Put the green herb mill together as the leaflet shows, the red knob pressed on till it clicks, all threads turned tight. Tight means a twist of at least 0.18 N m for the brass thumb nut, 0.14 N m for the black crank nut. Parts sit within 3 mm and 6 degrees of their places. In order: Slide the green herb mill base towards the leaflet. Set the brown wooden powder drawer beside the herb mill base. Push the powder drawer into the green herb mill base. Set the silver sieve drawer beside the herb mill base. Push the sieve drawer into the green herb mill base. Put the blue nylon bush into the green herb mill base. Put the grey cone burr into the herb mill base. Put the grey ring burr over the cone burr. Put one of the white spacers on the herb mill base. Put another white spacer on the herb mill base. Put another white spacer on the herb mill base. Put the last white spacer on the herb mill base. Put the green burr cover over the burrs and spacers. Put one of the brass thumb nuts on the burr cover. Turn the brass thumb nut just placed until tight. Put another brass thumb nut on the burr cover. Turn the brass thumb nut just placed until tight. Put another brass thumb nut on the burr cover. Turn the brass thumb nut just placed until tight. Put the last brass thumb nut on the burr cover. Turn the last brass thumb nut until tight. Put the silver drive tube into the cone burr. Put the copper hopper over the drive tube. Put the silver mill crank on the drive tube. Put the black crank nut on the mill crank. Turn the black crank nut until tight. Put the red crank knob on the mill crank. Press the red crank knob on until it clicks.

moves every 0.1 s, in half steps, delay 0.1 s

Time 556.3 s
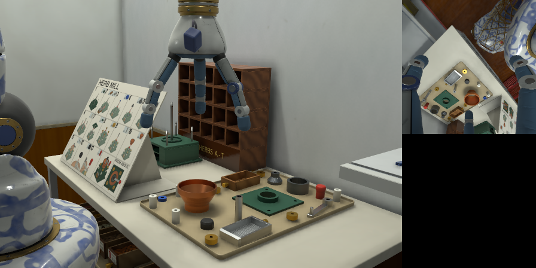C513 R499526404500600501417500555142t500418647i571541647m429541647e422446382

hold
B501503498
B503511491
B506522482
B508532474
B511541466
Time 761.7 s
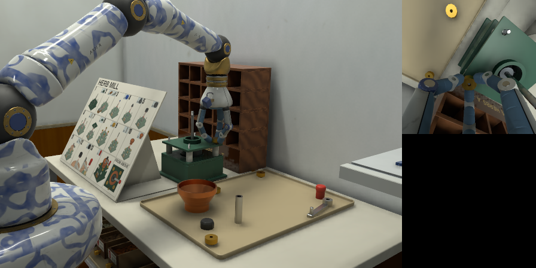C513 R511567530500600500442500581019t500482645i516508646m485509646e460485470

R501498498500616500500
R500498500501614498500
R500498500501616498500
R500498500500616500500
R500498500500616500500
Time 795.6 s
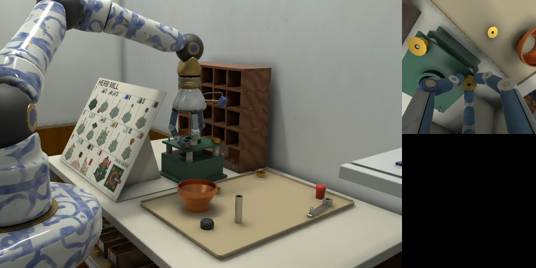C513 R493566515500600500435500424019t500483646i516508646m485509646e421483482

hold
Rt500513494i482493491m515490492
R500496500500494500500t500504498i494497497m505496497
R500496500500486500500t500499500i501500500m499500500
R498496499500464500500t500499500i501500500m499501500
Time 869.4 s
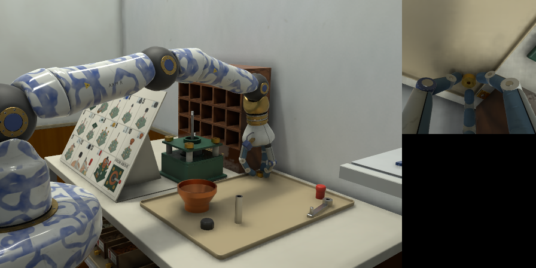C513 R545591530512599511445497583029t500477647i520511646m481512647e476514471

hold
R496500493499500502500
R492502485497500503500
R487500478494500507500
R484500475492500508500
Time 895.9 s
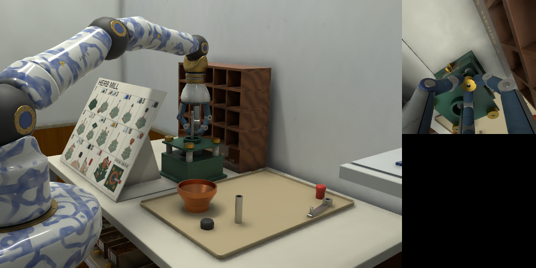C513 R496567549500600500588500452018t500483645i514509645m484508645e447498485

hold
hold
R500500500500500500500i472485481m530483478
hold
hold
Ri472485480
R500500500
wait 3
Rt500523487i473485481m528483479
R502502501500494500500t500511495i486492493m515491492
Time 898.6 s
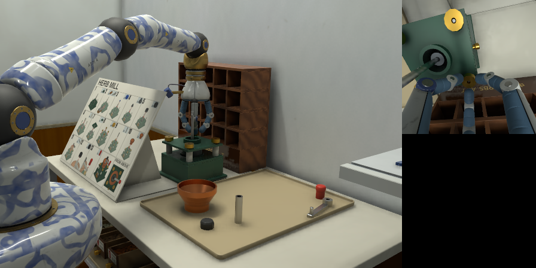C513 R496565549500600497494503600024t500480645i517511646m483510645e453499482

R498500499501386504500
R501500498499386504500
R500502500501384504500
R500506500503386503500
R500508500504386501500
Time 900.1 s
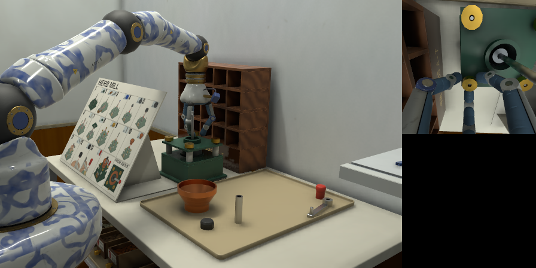C513 R496567549500600500401500484026t500478647i519511646m483510647e456495479

R501498498501590498500t500518492i480488489m519489488
R501498498501604498500t500516492i479488488m520488487
R500498500501612498500i479489488m519488488
R500498500502614501500
R500498500502616501500e483502508
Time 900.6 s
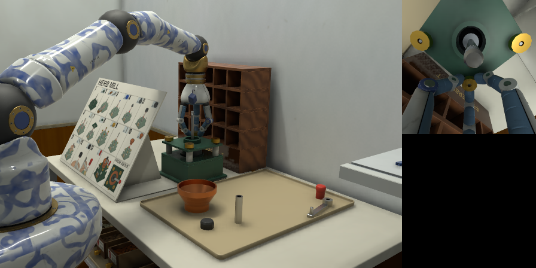C513 R496567549500600500424500565019t500483645i517509645m486509645e454495480

R500498500500614500500i479490488
R500498500501614498500
R500498500501612498500
R500498500501614498500
R499498502500614500500
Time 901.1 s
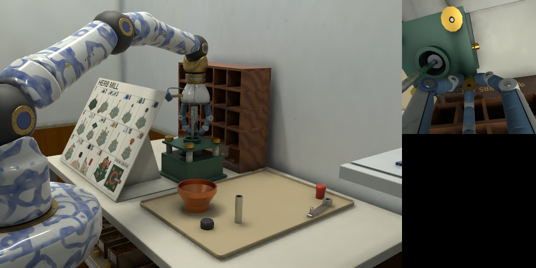C513 R496567549500600500516500599019t500482645i516509645m486509645e450495482

R499498502502614499500
R499498502502614499500
R500498500501614498500t500516492i480491489m519489488
R501498502500614500500
R501498502501614498500
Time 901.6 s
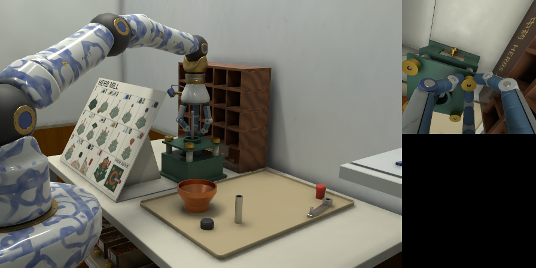C513 R496567549500600500593500537019t500482645i516509645m485508645e448496483

R501498502501614498500
R502498501501614498500e488510507
R502498501502606499500
R502498501501568498500
hold
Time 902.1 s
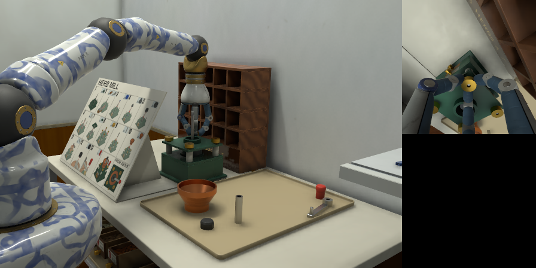C513 R496567549500600500583500445019t500482645i514510645m484508646e446499485

R502498501500504500500
Ri483489489m521490487
R500500500
hold
hold
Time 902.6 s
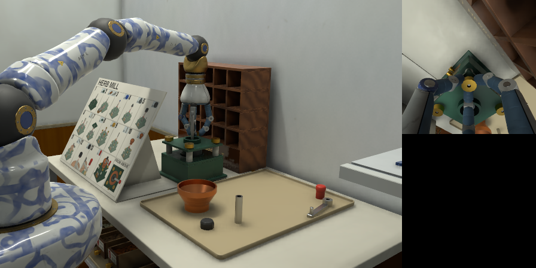C513 R496567549500600500580500440019t500483645i515510645m484508646e446499485

hold
R500500500500500500500
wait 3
Rt499515493i483489490m521491488
R502498501500494500500t500507497i492494496m510496495
R502496501500484500500t500499500i499500500m500499500
R502496501500464500500i501500500m499500500
R502496501498440499500t500499500i502500500m499501500
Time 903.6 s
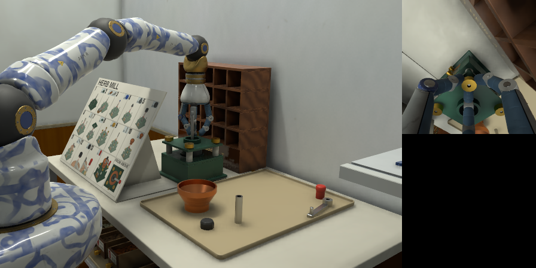C513 R496567549500600500583500444021t500482646i515510645m483508646e446499485

R502494501498414501500
R502492501495396503500
R500490500497388503500m502500499
R501492498497386503500t500501499
R501494498497386503500
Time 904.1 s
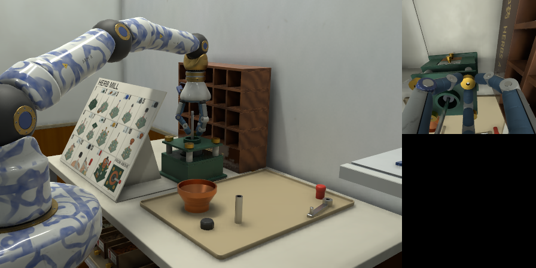C513 R496565549500600497598501518025t500479646i517510646m481509646e449499484

R500498500499386504500t500501499
R500500500498386506500i499500500
R501500498498384506500
R500502500498384506500m499500500
R500500500501386504500t500499501i501500500e502496499
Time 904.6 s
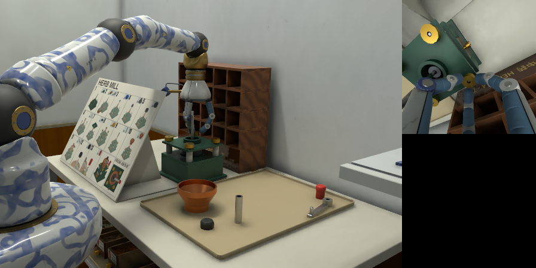C513 R496565549500600497534503594023t500480645i517511646m483509646e452499483

R500500500501386504500
R498500499499386504500m499501500
R501500498499386504500
R501500498501386504500
R500502500501386504500
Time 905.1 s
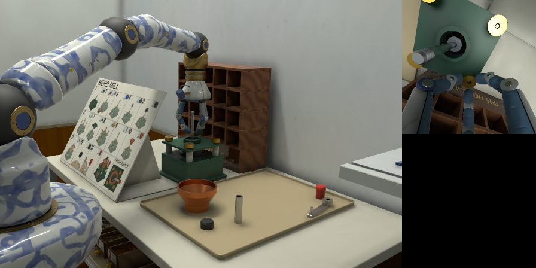C513 R496565549500600497437502578025t500479646i518511646m481510646e453498482

R500506500503384503500
R500508500503384503500
R499508498504394501500
R501506498502432501500
R500500500502474501500
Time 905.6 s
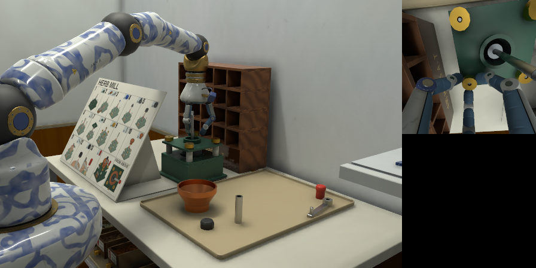C513 R496567549500600499401499488026t500479646i518511646m481510646e455495479

hold
R500500500500500500500t500499500
hold
Rt500501501i499499501m501500501
R500498500500506500500t500503501i498498501m503499501
R500496500500516500500t500504501i497498501
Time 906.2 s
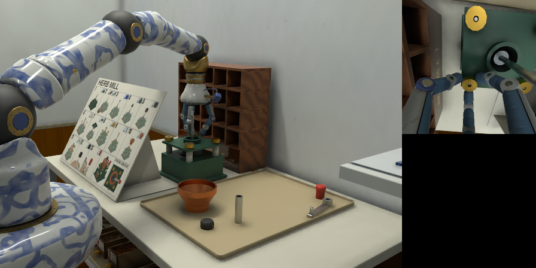C513 R496567549499600500403500476026t500479646i518511646m481510646e456495479

R500496500500540500500t500501500i499499500m501500500
R500498500500566500500t500506497i491495496m507496496
R498500499501590498500t500511494i484492491m514491492e483498508
R500500500501604498500t500516491i478489486m519488488
R500498500501612498500i477490486m519488488
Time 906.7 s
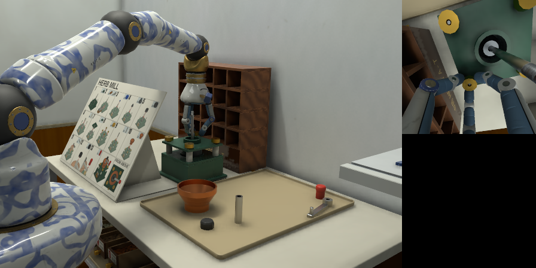C513 R496567549500600500402500520020t500483646i517508647m484510646e454495480

R500498500502612501500t500516492
R500498500502614499500t500515492
R500498500501614498500
R500498500500614500500
R500498500500614500500
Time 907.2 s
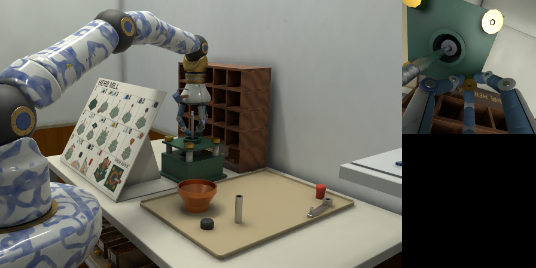C513 R496567549500600500465500594019t500483646i517508646m485509645e451495481

R500498500501616498500
R500498500501614498500e485506510
R502496501502614499500
R502496501502614499500i477492487m518488489
R502498501501614498500
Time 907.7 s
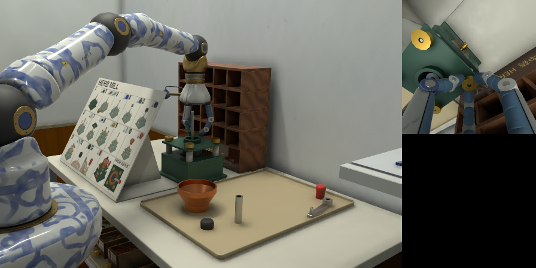C513 R496567549500600500562500578019t500483646i516508646m485509645e448496483

R502498501500614500500
R502496501501614498500
R502496501501614498500
R502498499501614498500
R502498499502606499500m520489488
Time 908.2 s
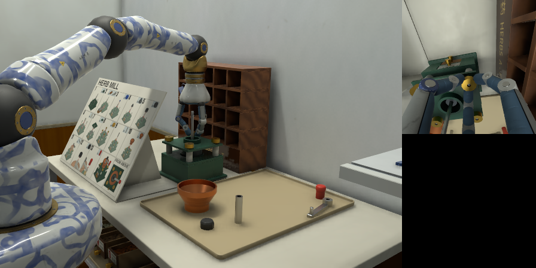C513 R496567549500600499599500487019t500483646i515509646m483508646e446498485

R501496498501568498500
R501496498500528500500
Rt500513494i482492490m517491490
Rt500510495i486494492m514493492
Rt500509496i488495494m511494494
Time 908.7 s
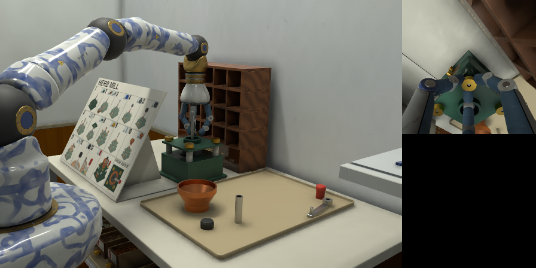C513 R496567549500600500580500441019t500483646i515509646m484508646e446499485

R501498498500494500500t500503498i496498498m504498498
R501498498500486500500t500499500i500501500m499500500
R501496498500464500500i501501500e497500503
R500496500498440499500t500499500i501501500m499501500
R500494500498414501500
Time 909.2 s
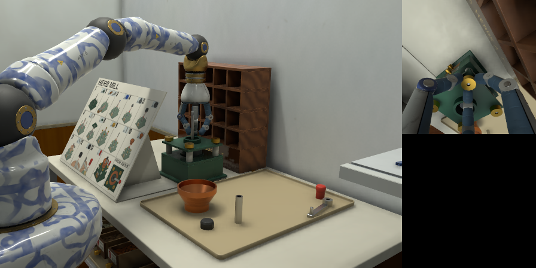C513 R496566549500600500590500456024t500480646i517510646m482508646e445498485

R500492500495398503500t500500499
R502490501495388503500
R500492500497386505500
R500496500498384506500
R500498500498386506500t500499501i501501500m499501500
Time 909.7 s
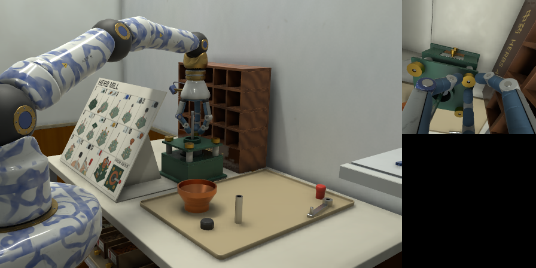C513 R496565549500600497588502547025t500480645i517511646m481509646e449499485

R498500499499386504500t500498501i502501500m499502500
R500500500499386504500
R500500500501384504500
R500500500500386506500t500499500
R500500500498386506500i501500500e505504497
